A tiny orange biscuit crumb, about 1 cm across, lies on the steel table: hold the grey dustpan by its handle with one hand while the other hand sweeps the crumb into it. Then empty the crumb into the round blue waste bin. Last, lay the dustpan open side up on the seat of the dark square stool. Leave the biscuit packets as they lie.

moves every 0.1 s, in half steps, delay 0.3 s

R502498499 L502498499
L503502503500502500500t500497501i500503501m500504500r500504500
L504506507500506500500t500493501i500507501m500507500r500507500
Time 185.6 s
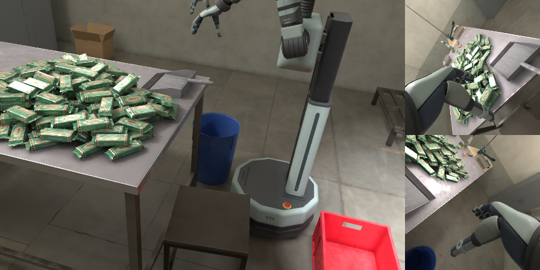C532 R507596699500600500404500527081t513490603i518589604m503590605r489590602e593540719 L512589585500600500596500473080t513510603i518411604m503411605r489410602e583532617

R504500501 L501514512501514502500t500490501i500510501m500510500r500510500
L501524518501520502500t500489500i500511500m500511500r500511500
L501534527498526501500t500490500i500510500m500511500r500511500
L502540531499532502500t500490501i500505501m500503500r500506500
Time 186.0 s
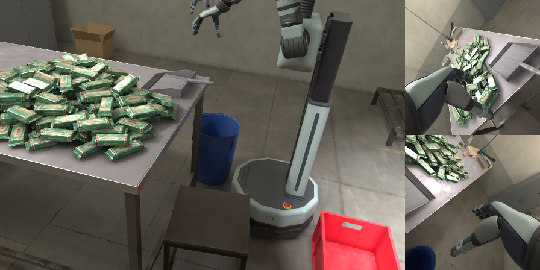C532 R506596699500600500404500527081t513490603i518589604m503590605r489590602e593540719 L512590586499600500595500470077t513506605i518416606m503416605r490415602e583532617

L500542533499536502500t500499500i500500499m500501500r500501500
L500542533499534502500t500499500i500501500m500502500r500501500e480502480
L500542533501534502500t500488499i500505500m500505500e482502478
L502540532501536502500t501472495i500514499m500509499e473508482
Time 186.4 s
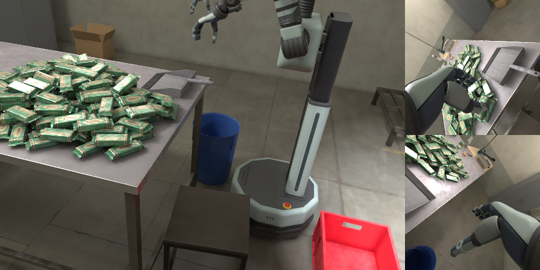C532 R507596699500600500404500527081t513490603i518589604m503590605r489590602e593540719 L512598592498600499587501450055t513493605i518427606m503425605r490426602e579532616

L500542533499536502500t500501500i500500499m500501500r500501500e471510485
L501542535499536502500i500496500m500498500e474506480
L501542535499534502500e472508480
L501542535498534501500
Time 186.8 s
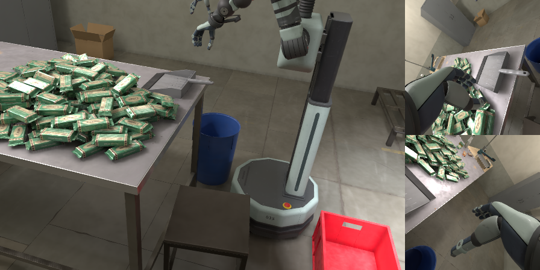C532 R507596699500600500404500527081t513490603i518589604m503590605r489590602e593541719 L511607599497600499570502429032t513478603i518435605m503431605r490427602e575533612

L500542533500534500500
L500542533501536502500
L500542533499536502500e467518484
L501542535499536502500e469518485
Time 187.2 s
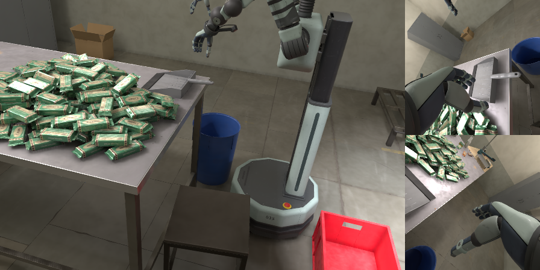C532 R507596699500600500404500527081t513490603i518589604m503590605r489590602e593540719 L510617607495600499549502413052t513492605i518428606m503428605r490427602e569535609

L503540534501534502500
L502542532501534502500
L500544533499534502500e467528492
L499544535499534502500e467528492
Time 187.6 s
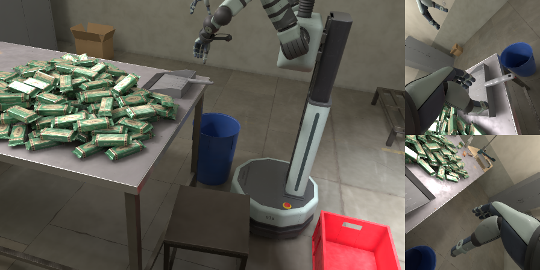C532 R507596699500600500404500527081t513490603i518589604m503590605r489590602e593540719 L510626614494600500524502403052t513493605i518428606m503428605r490427602e562539607

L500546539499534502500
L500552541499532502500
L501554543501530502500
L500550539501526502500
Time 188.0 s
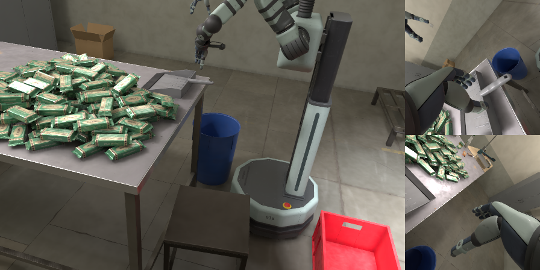C532 R507596699500600500404500527081t513490603i518589604m503590605r489590602e593540719 L509636622492600501498501400052t513493605i518428606m503428605r490427602e555545606

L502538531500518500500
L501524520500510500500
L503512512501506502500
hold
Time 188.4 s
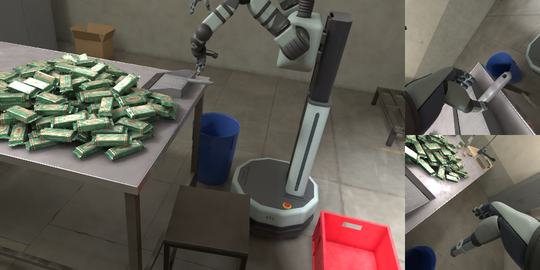C532 R507596699500600500404500527081t513490603i518589604m503590605r489590602e593540719 L508647630492600502477500403052t513493605i518428606m503428605r490427602e547554610

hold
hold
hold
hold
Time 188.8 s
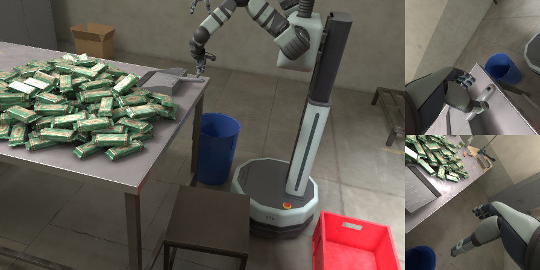C532 R507596699500600500404500527081t513490603i518589604m503590605r489590602e593540719 L508650633491600503473500404052t513493605i518428606m503428605r490427602e545557612

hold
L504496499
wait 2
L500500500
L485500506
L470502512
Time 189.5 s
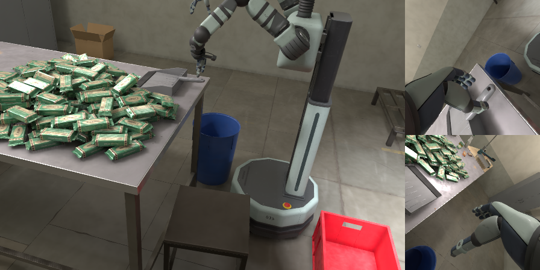C532 R507596699500600500404500527081t513490603i518589604m503590605r489590602e593540719 L508650632491600503474500404052t513493605i518428606m503428605r490427602e546557612

L457508517
L454520520500498500500
L469540514
L487556507
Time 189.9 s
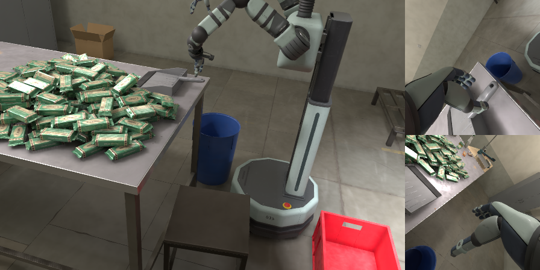C532 R507596699500600500404500527081t513490603i518589604m503590605r489590602e593540719 L505650634491600503474500404052t513493605i518428606m503428605r490427602e544559611

L501556502
L504548499
L504532499
L502518499
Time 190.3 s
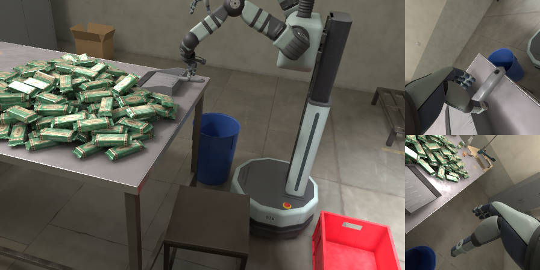C532 R506596699500600500404500527081t513490603i518589604m503590605r489590602e593540719 L497658637492600502474500403052t513493605i518428606m503428605r490427602e539568609

L502508499
hold
hold
hold
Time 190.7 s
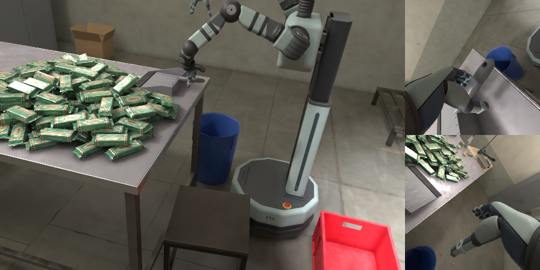C532 R507596699500600500404500527081t513490603i518589604m503590605r489590602e593540719 L497666637491600503474500403052t513493605i518428606m503428605r490427602e536573610

Lt501489500i500512500m500511501r500512500
Li502507502m499507503r498509502
Li501516498m500515496r499515497
Li501516497m501515495r500515496
Li500516497m501515495r501515496
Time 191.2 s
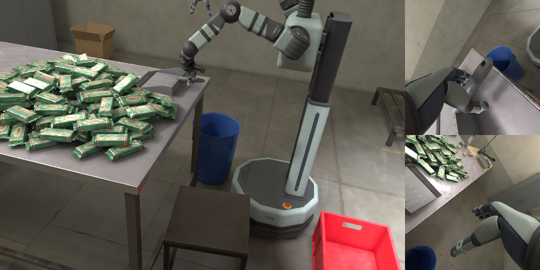C532 R507596699500600500404500527081t513490603i518589604m503590605r489590602e593540719 L497666637491600503474500403048t513491605i518430606m503430605r490430602e536573610

Li499515495m501514493r501514494
Li498514494m500513493r502513493
Li498514493m500512492r502513492
Li498513492m500511491r502512492
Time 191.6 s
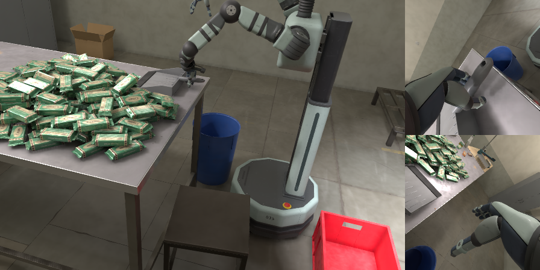C532 R507596699500600500404500527081t513490603i518589604m503590605r489590602e593540719 L497666637491600503474500403021t514482605i519449604m504448602r489448599e536573610

Lt500499499i499509493m500511490r501511491
Lt500498499i499505494m500510489r502510490
Lt500498499i500503496m500508489r502509490
L504496501t500499500i500502496m500507489r502508489
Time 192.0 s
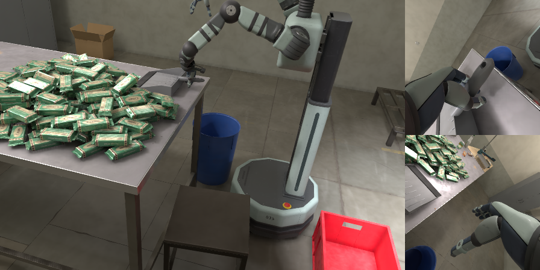C532 R507596699500600500404500527081t513490603i518589604m503590605r489590602e593540719 L497667637492600503474500403005t514482605i517467596m504464593r491463592e536574610

L509492502502500501500t500502501i500502495m501506488r501508489
L515488500507500502500t500499501m501506488r500507489
L525480500515498502500i500501496m502505488r499507489
L535472501519498503500t498497500i500501495m501503488r498506488
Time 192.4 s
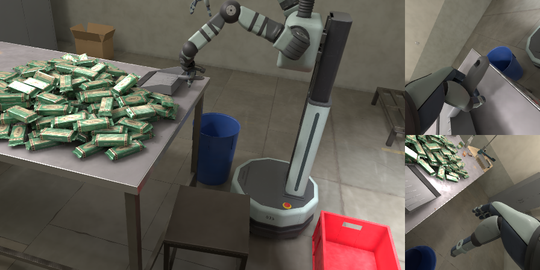C532 R507596699500600500404500527081t513490603i518589604m503590605r489590602e593540719 L498667637492600503474500403000t514481604i516472589m504474581r493472583e536573610

L539468500522498505500m500499494r498505488
L535470501520498505500
L527478501516500504500i500501495m499497498r502499495
L517486502511500503500m500497497r504498497
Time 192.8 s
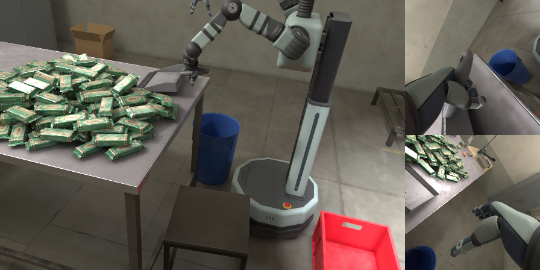C532 R507596699500600500404500527081t513490603i518589604m503590605r489590602e593540719 L502663637491599512475509404000t514482605i516474583m505479569r492480572e537570608

L509492502i500500495m500497497
Lt500499500i500500496m500497497
Lt501500500i500500495m500498496r501500497
Li500500495r501499497
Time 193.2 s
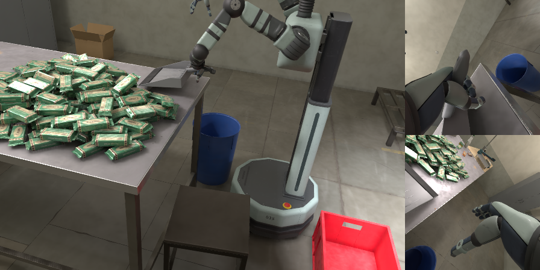C532 R507596699500600500404500527081t513490603i518589604m503590605r489590602e593540719 L508659638489596524475520405000t512481605i516475578m505476565r493480568e538567605

hold
hold
R498504501494502502500 L509498502499504504500
R493512498488504501500 L517500504500506506500
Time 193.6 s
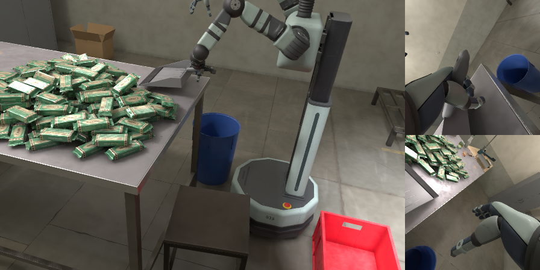C532 R507596699500600500404500527081t513490603i518589604m503590605r489590602e593540719 L508658638489596524475521405000t512481605i516475572m505474565r495478568e538566605

R487524497478506502500 L528504511502510506500e501500504
R480534495470508504500 L537506515502514506500e502498499
R478538495466510505500 L546508517500516506500e502496501
R478540493464510505500 L548508518500518506500e503496512
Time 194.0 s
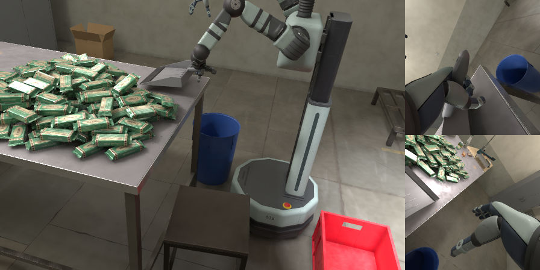C532 R506597699499600496404501528081t513490603i518589604m503590605r489590602e592541721 L510659638488596524473520406000t512481605i516475570m505474564r495478568e539566606

R477540491464510503500 L551510520500518506500
R477540491464510503500 L551510520502518506500
R475540492464510503500 L543512516502516506500
R475542492464510503500 L536514511502514506500
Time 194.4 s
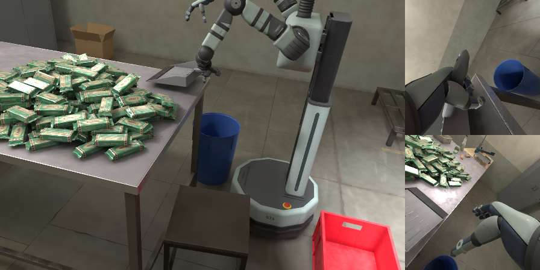C532 R500605697495596472406505534081t513490603i518589604m503590605r489590602e588549730 L518661642488596526462520410000t512481605i516475570m505474564r495478568e540565607

R477542491464512505500 L525516508501508504500
R477542491464512505500 L514516505501504502500
R477542490464510505500 L504516501
R477542490464510503500 L502516499
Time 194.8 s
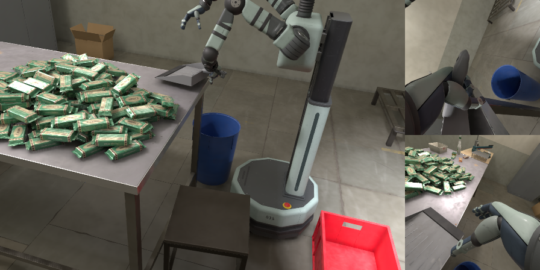C532 R494614694491585448408513538081t513490603i518589604m503590605r489590602e584559738 L527664645489595528450519415000t512481605i516475570m505474564r495478568e540566612

R477542490464510503500 L501512498
R477542490464510505500 L501508498
R477542490464512505500
R477542490464512503500 L502500499
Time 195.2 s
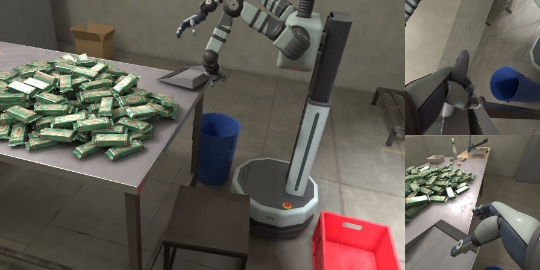C532 R488623692484567428411522541081t513490603i518589604m503590605r489590602e582572744 L529669646489596528449519416000t512481605i516475570m505474564r495477568e539569613

R478544487464510503500
R476544488464510505500
R474548488466510505500
R474554486470510504500
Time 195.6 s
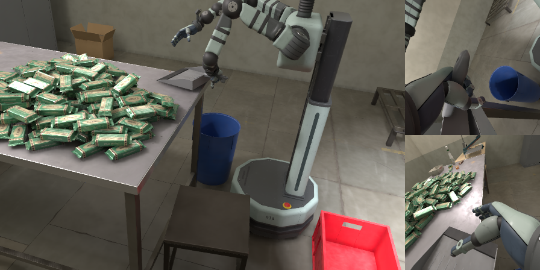C532 R482632689476545414414530540081t513490603i518589604m503590605r489590602e579585747 L529670646489595528449519416000t512481605i516475570m505474564r495477568e538570613

R473562482474508503500
R473566482478506502500
R478562485482504503500
R483554490488504503500
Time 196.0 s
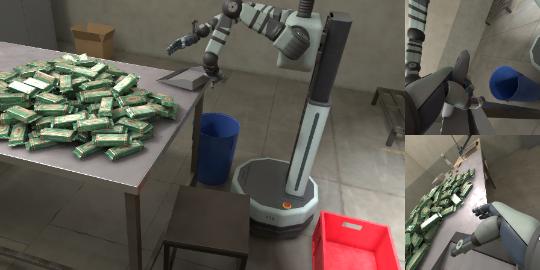C532 R475642686468522408415538538081t513490603i518589604m503590605r489590602e576601745 L529670646489595528449519416000t512481605i516475570m505474564r495477568e538570613

R494540493494504502500
R503528495
R506524498
R506522498500500500500
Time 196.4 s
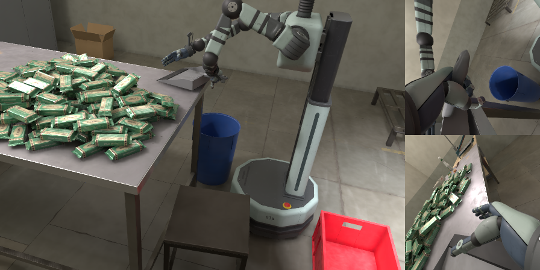C532 R469655684465509407416541535081t513490603i518589604m503590605r489590602e572615737 L528670646489595528449519416000t512481605i516475570m505474564r495477568e538570613

R505516497
R505514497
hold
R503510497r497503499
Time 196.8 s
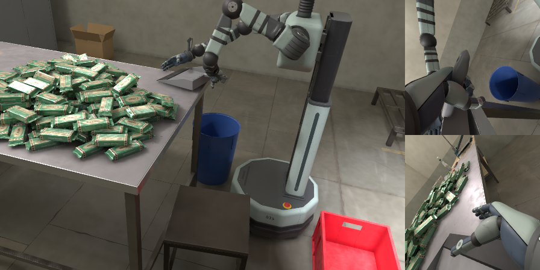C532 R469661683464508407416541536081t513490603i518589604m503590605r491589602e572620734 L529670646489595528449519416000t512481605i516475570m505474564r495477568e538570613

hold
Rr496504499
Rr495505499
Rr494505499
Rr494505499 L500500500
Rr493505498
Rr493505498
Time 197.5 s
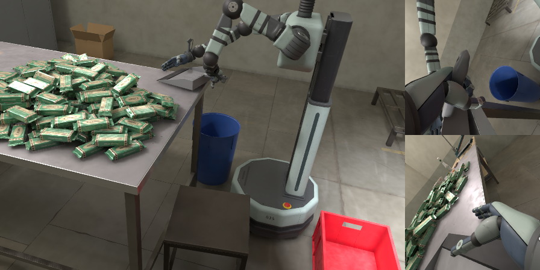C532 R469662683464508407416540536081t513490603i518589604m504590605r493588603e571620734 L529670646489595528449519416000t512481605i516475570m505474564r495477568e538570613

Rr492506498
Rr492506498
Rr491507498
R507508496r491506498
R511506495r490507498 L499500498
R519504493
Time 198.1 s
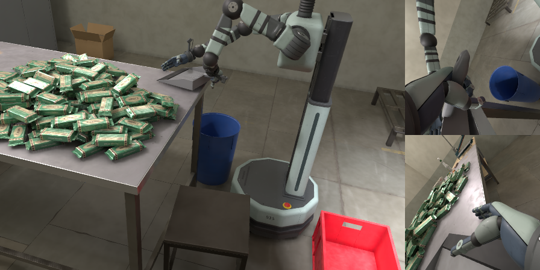C532 R469661683464508407416540536081t513490603i518589604m503590605r492589602e571620734 L529670646489595528449519416000t512481605i516475570m505474564r495477568e538571613

R527502491r490504499e511504518 L502498499502500501500
R532504488r491501499
R533506485r492500499 L502498499
R528506489495498489500r492499500
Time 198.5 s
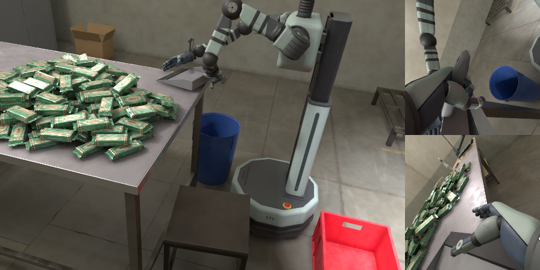C532 R471660682464508407416540536081t513490603i518589604m503590605r490594601e572619735 L528671646489595528449519416000t512481605i516475570m505473564r495477567e538571613

R516504492488498478500r493499500
R509502496486500469500r494499500 L502498499
R507502496485500465500r494499500
R508502498483498465500
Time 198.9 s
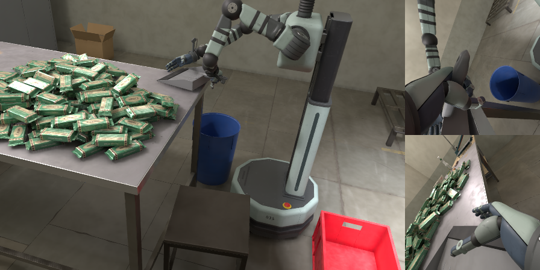C532 R476660680464506407417544535081t513490603i518589604m503590605r488593601e575619740 L528671646489595529449519416000t512481605i516475570m505473564r495477567e538571612

R506502498480498464500r494501500
R506502498482500463500r495502499
R507502496483500465500
R513500495486498471500
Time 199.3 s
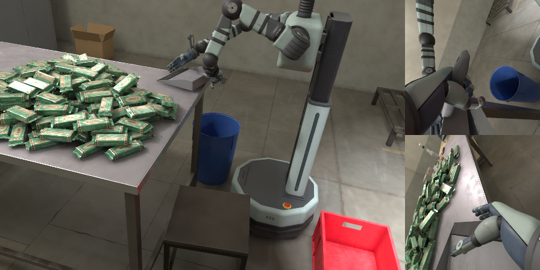C532 R476658680466503406429564528081t513490603i518589604m503590605r488589602e574615740 L528671646489595529449519416000t512481605i516475570m505473564r495477567e538571612

R522500488491498480500r496504499
R531500484
R535502483r496505499
R537502482
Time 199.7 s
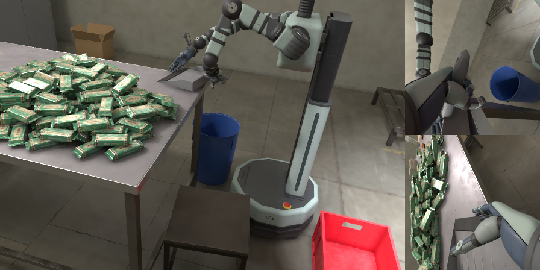C532 R477657679466500406443580520081t513489603i518589604m503590605r488588603e572613739 L529671646489595529449520416000t512481605i516475570m505473564r495477568e538571612

R538502480r496505498
R536502480
R535500483r496506498
R524482490499500496500
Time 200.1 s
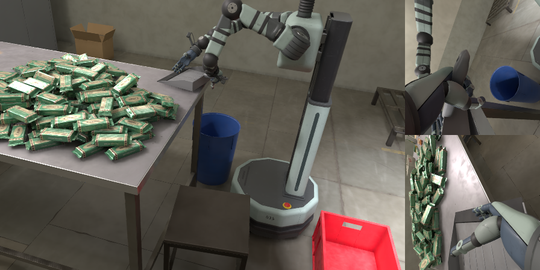C532 R483655676466499406445581519081t513489603i518589604m503590605r489589603e575612742 L529671646489595529449520416000t512481605i516475570m505473564r495477568e538571612

R512460497r498504498
R501446502r501500499
R498450501r504497501
R500466500r504497501
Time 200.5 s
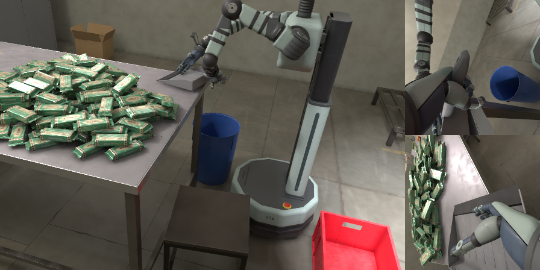C532 R488653673467500406446582519081t513489603i518589604m503590605r486594601e577610745 L528671646489595529449520416000t512481605i516475570m505473564r495477568e538571612

R502484499
hold
R502498499
hold
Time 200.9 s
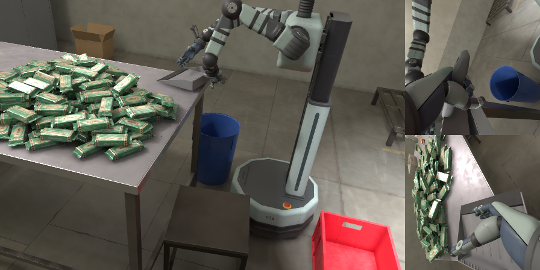C532 R487644674467500406447582519081t513489603i518589604m503590605r489591602e577605747 L528671646489595529449519416000t512481605i516475570m505473564r495477568e538571612

hold
hold
R504498499 L504498499
R506498498
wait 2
R502498499
R502496499
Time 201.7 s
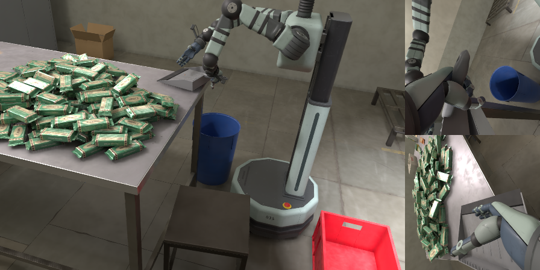C532 R488644673467500406447582519081t513489603i518589604m503590605r490591602e577604747 L529671646489595529449519416000t512481605i516475570m505473564r495477567e538571612

R502484501 L502496499
R502470506 L504494501
R503446512e508480508 L507486502503502505500
R505428517 L511478503506504507500
R506418523 L521472509506506509500
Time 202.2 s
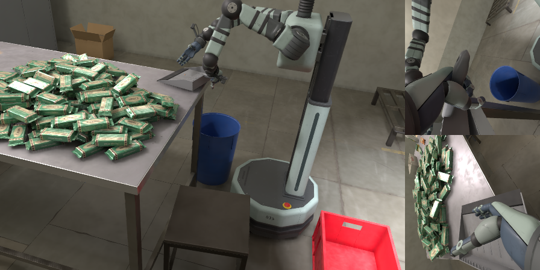C532 R488642674467500406447582519081t513489603i518589604m503590605r490591602e577604747 L529670646489595529449519416000t512481605i516475570m505473564r495477568e538571612

R509418529 L535472516507512511500
R513422536 L550478524509518510500
R515426542 L562486531506524507500
R515432542 L570492538503528505500e512492524
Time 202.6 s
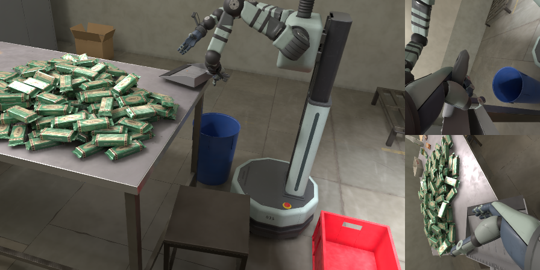C532 R488627678466500406447582519081t513489603i518589604m503590605r490591602e580597750 L532666648487594532445520419000t512481605i516475570m505473564r495477568e540568613

R514440540 L577496540503530503500e513494526
R511454528 L579496541503530503500e517496535
R508470516 L578498540503530503500e515496525
R504486507 L576502538503528503500e507498511
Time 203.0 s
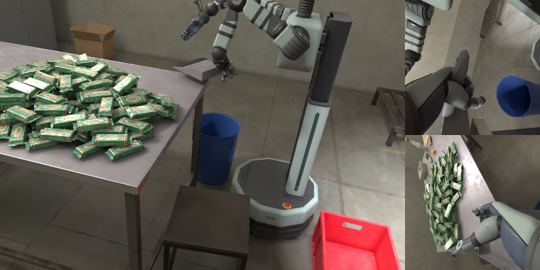C532 R491612687466500406447582519081t513489603i518589604m503590605r490591602e585589754 L545664655490592538430520431000t512481605i516475570m505473564r495477568e543564619

L576508536502524501500e502504506
R501498496 L569524534502516501500e492522510
L563542529502504501500e483544513
L558562524502492501500e472570511
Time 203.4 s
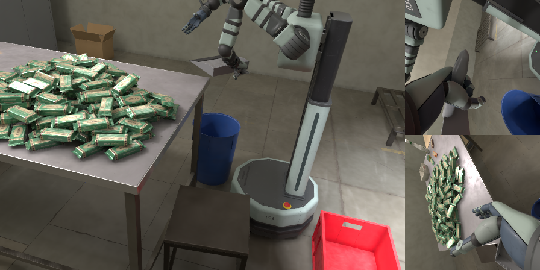C532 R492607691467500406447582519081t513489603i518589604m503590605r490591602e588585756 L562665664497592540417520448000t512481605i516475570m505473564r495477568e546563624

L553578521502484501500e469592514
L551586520502480501500e466610505
L550590518503478503500e474620505
L550590516501476504500e490624509
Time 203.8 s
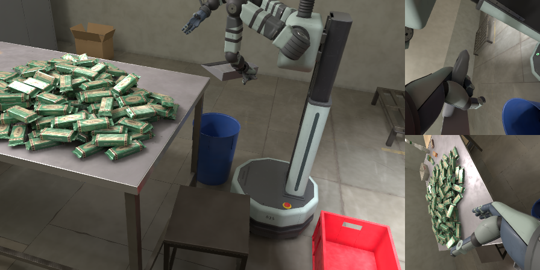C532 R492607691467500406447582519081t513489603i518589604m503590605r490591602e588585756 L575676671498591540417520449000t512481605i516475570m505473564r495477568e543571627

L552590517501476502500e498630501
L551588520502476501500e506632490
L547588521502476501500e521626494
L539582531501478502500e532606502
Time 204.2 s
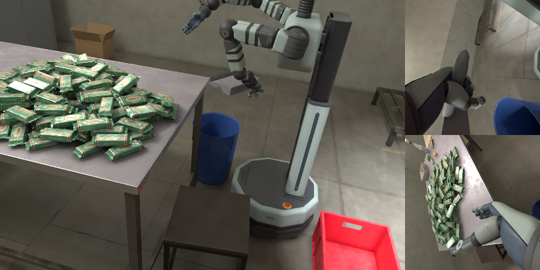C532 R492607691467500406447582519081t513489603i518589604m503590605r490591602e588585756 L585697676490591539426520435000t512481605i516475570m505473564r495477568e538596629

L532572545500480500500e536596495
L519562563499480498500e537576501
L508554577499482498500e541564506
L502544578499484498500e539554506
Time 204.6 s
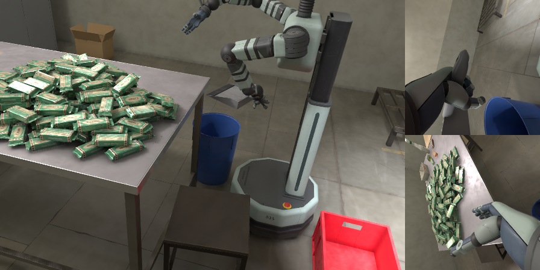C532 R492607690467500406447582519081t513489603i518589604m503590605r490591602e588585756 L594716682484592537439520424000t512481605i516475570m505473564r495477568e543623629

L499534568499486498500e538542511
L498522548500490500500e530528511
L500512531501494502500e520520505
L499504513
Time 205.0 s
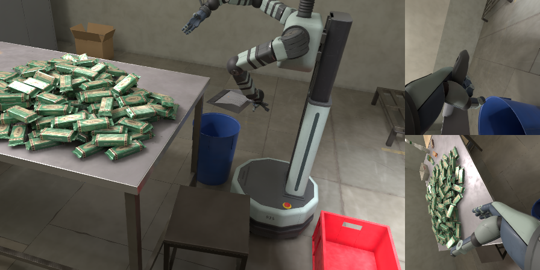C532 R492607691467500406447582519081t513489603i518589604m503590605r490591602e588585756 L595728698483593533450521416000t512481605i516475570m505473564r495477568e551638629

L501498502
L499496498501500502500
hold
hold
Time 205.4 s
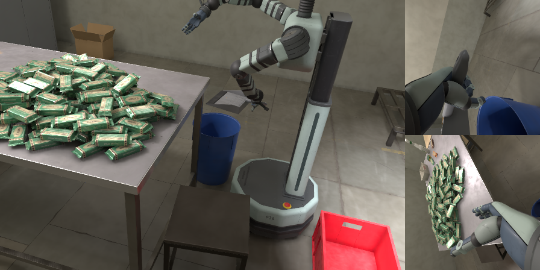C532 R492607691467500406447582519081t513489603i518589604m503590605r490591602e588585756 L595731704482593532454521414000t512481605i516475570m505473564r495477568e556643631

L501498498
hold
hold
R501498496
